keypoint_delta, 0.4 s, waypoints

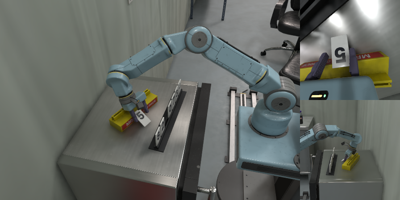R -100 687 693, 28 93 -24, -65 0 -76, 57. Camera 717, -4 65 76, 100 6 0

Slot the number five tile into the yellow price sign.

R502505499500499502500501502
